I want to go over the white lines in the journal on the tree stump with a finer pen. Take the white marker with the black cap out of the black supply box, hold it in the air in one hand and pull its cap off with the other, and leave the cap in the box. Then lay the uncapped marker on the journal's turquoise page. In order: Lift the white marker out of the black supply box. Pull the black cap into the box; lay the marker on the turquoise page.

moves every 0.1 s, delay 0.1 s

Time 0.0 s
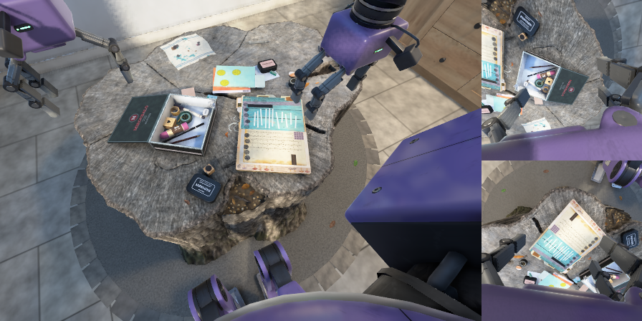C563 R549584333500600500411500455128e604474290 L427571325500600500411500455128e381521256 E473563

hold
E510493
E534477
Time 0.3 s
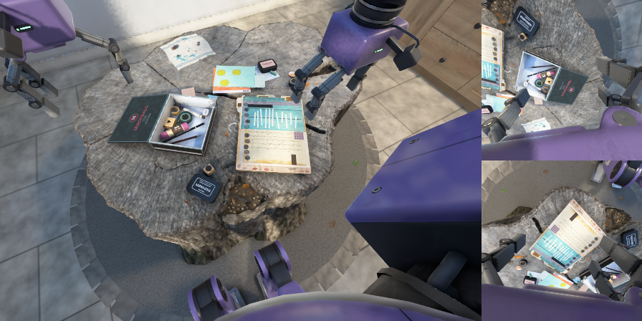C563 R550584333500600500410500456128e604474289 L428572326500600500410500456128e381521257 E474563

E561458
E577447
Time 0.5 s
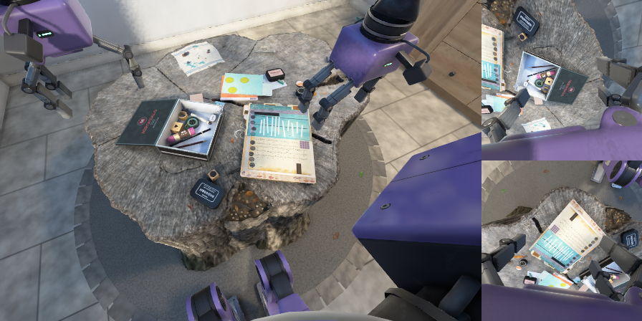C560 R556584328500600500408500462128e608475281 L434572330500600500408500462128e383521264 E478560

E571451
E546468
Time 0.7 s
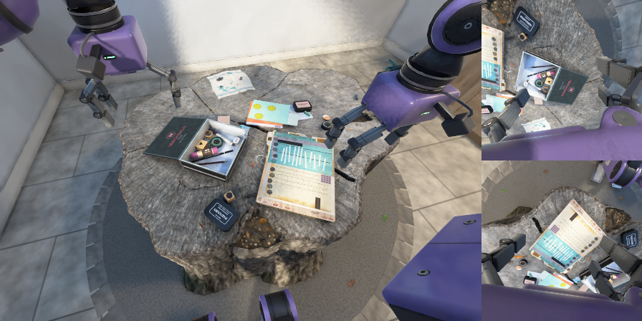C553 R572586316500600500402500479128e614476261 L452574338500600500402500479128e389523283 E488553

hold
hold
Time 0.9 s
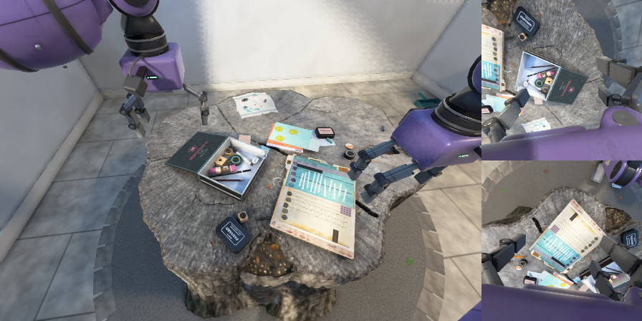C549 R579587307500600500401500489128e616477248 L462575342500600500401500489128e395524293 E493549

hold
hold
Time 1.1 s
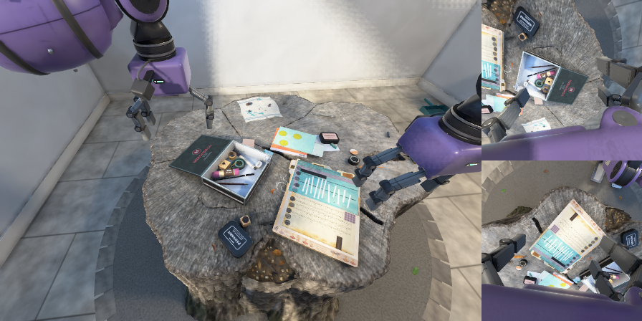C549 R580587306500600500400500490128e616478246 L464575342500600500400500490128e395524295 E494549

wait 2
R500501504501498501500
R499502509501496503500e512514502
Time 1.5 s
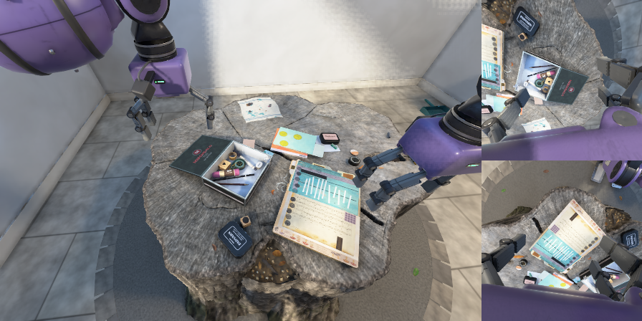C549 R580587306500600500401500490128e616478246 L464575342500600500400500490128e395524295 E494549

R498504518502493505500e519525505
R495508526503490506500e520529511
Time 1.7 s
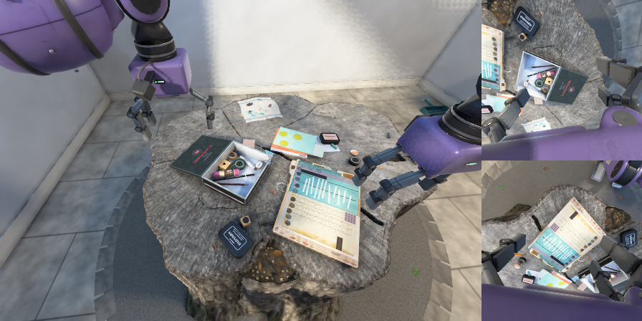C549 R580588308498600501401498487128e618480247 L464575343500600500400500490128e396524295 E494549

R489511534504487507500e520538521
R482513540504486507481
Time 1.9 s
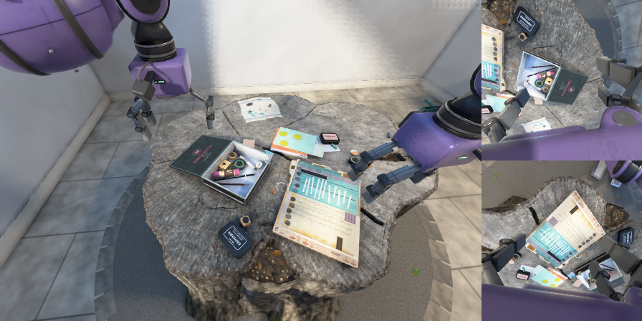C549 R579589314493600503402493479128e623487249 L464575342500600500400500490128e395524295 E494549

R477515539503487505500
R473515536503490503460
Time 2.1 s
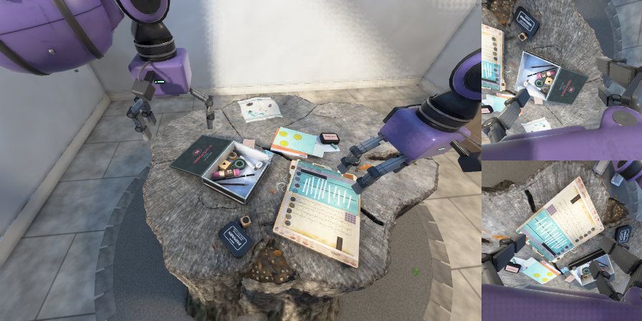C549 R574593325486599505407488466128e630507260 L464575342500600500400500490128e395524295 E494549

R469515534502491501460e506590540 Le500500500
R465515534502492500460
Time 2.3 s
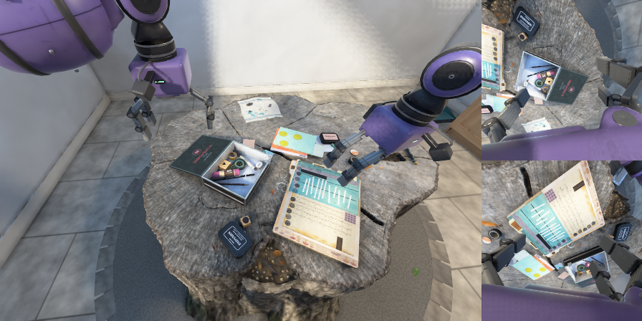C549 R568596332483598505410486459124e632527268 L464575342500600500400500490128e395524295 E494549

R460516534501493498460
R459517531501494497460
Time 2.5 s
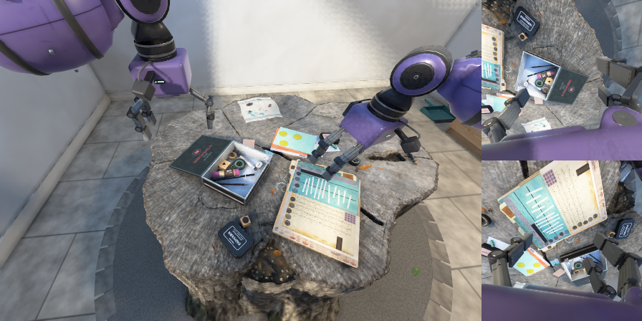C549 R562599338483598504412487454101e630535273 L464575342500600500400500490128e395524295 E494549

R458515529501495497460
R457515528500496496460
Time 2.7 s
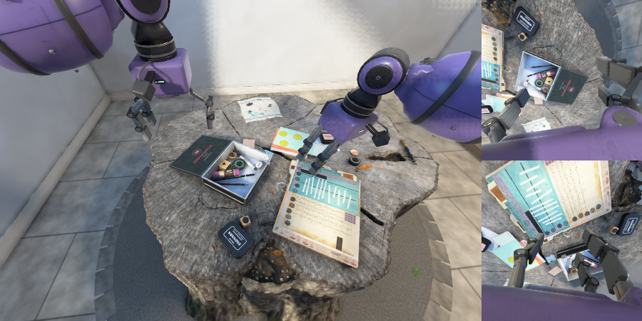C549 R551603346485599503415489449054e619552289 L464575342500600500401500490128e395524295 E494549

R456515527500496495476
R457516526500497495500
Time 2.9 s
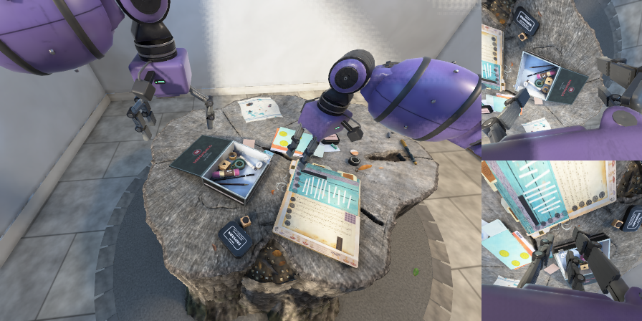C549 R541607353488599502416491446020e608558298 L464575342500600500400500490128e395524295 E494549

R457515526500497495500
R457515526500497495500
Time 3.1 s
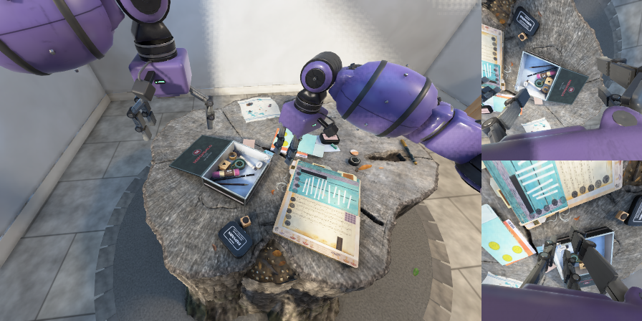C549 R532610358492600501417493444020e598562306 L464575342500600500400500490128e395524295 E494549

R460514524501497495500
R465513521501497495500
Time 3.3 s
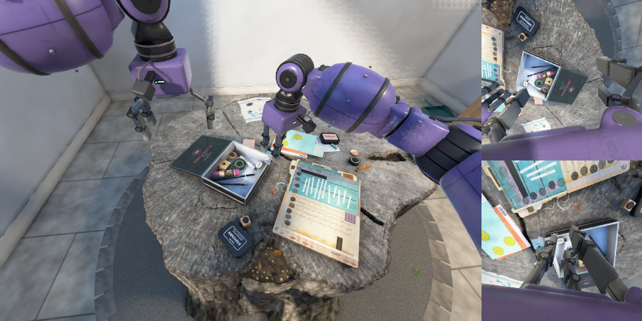C549 R522614364495600500418496442020e586564311 L464575342500600500400500490128e396524295 E494549

R474509516501498497500
R484505511501499498500
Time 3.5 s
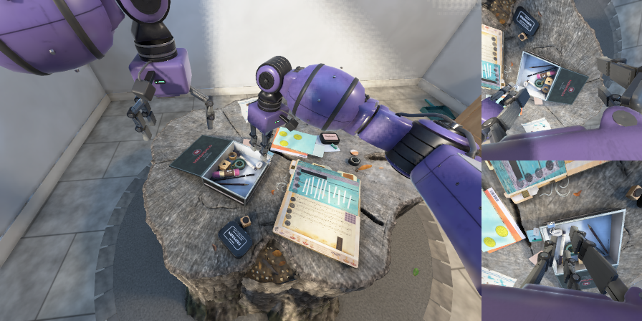C549 R516616367498600499420498441020e581564314 L464575342500600500400500490128e396524295 E494549

R493503506
R498501502
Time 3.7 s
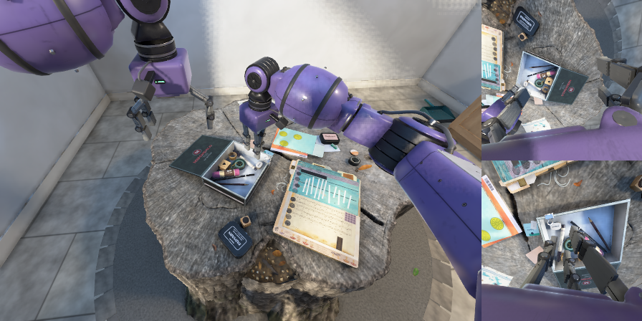C549 R512617370500600499420499440020e576564316 L464575342500600500400500490128e396524295 E494549

hold
hold
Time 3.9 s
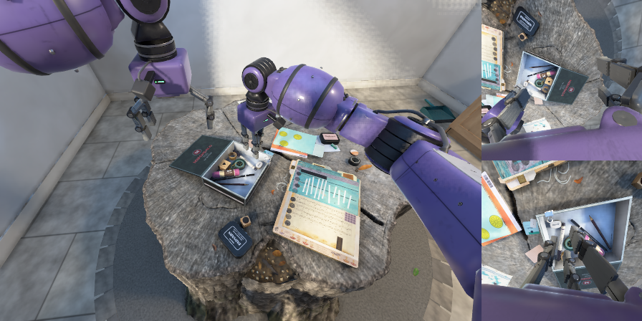C549 R511617370500600500420500440020e575564316 L464575342500600500400500490128e395524295 E494549

R500503501500501500500
R500508503500503500500
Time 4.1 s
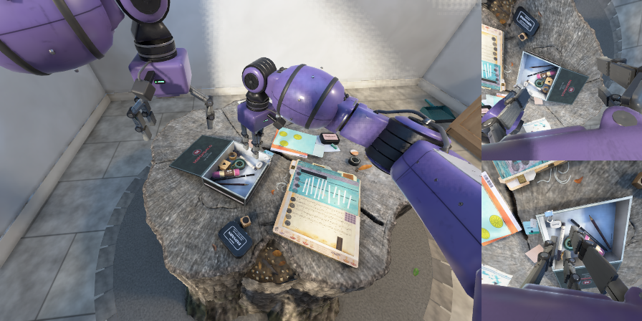C549 R512617370500600500420500440020e575564316 L464575343500600500400500490128e395524295 E494549

R500514504500505500500
R501520505500507500500
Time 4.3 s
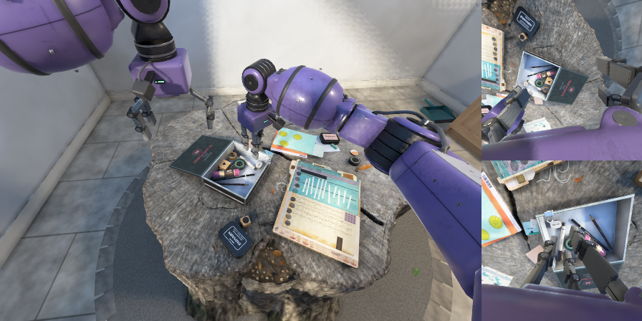C549 R512619371500600500419500442020e575565316 L464575343500600500400500490128e395524295 E494549

R501524506500508500500e497507498
R501526506501508500500
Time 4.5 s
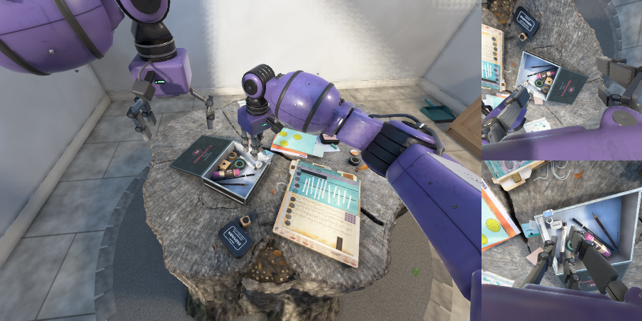C549 R512625372500600500415500447020e573567315 L464575343500600500400500490128e395524295 E494549

R500524504501505500500
R500521501500502500500
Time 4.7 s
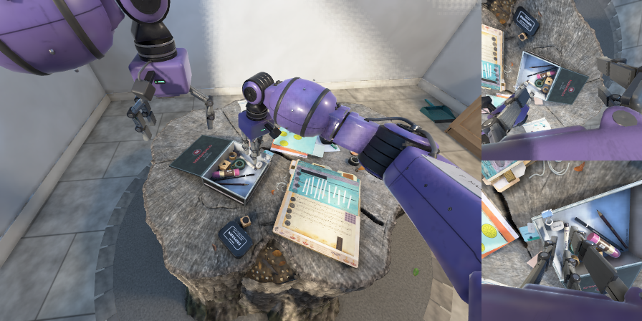C549 R512629373500600500413500451020e573568315 L464575342500600500400500490128e395524295 E494549

R501515500
R500510499501499500500
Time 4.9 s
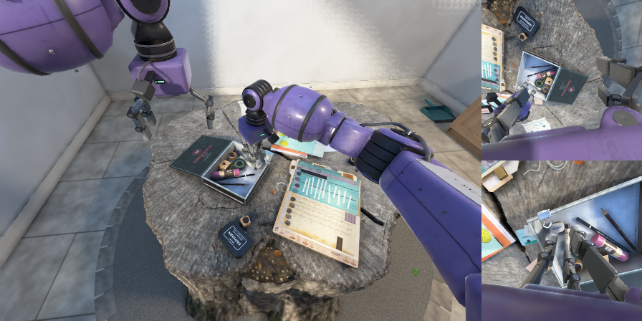C549 R512635374500600500412500453020e572571314 L464575342500600500400500490128e395524295 E494549

R497505499501494500500
R494501498500488500500
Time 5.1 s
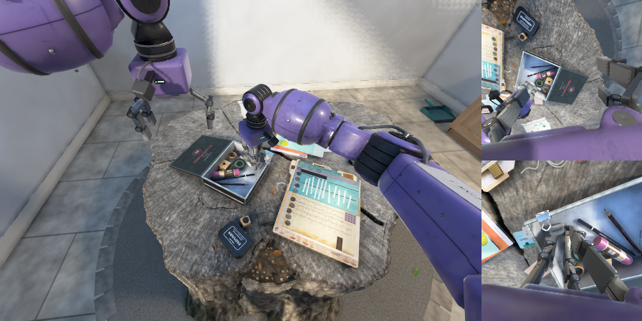C549 R512636373500600500412500453020e572572314 L464575342500600500400500490128e395524295 E494549

R493499497500486500500
R494500496500487500500
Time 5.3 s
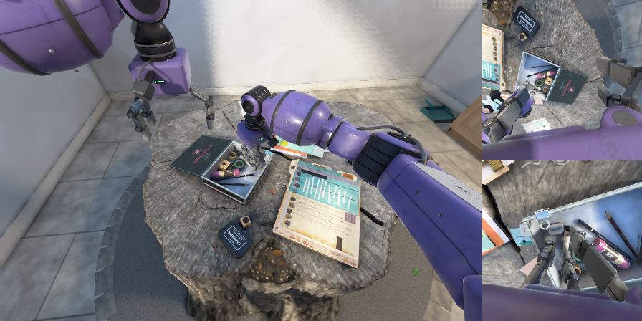C549 R511637373500600500417500445020e571572314 L464575342500600500400500490128e395524295 E494549

R496505498500492500500
R499509499
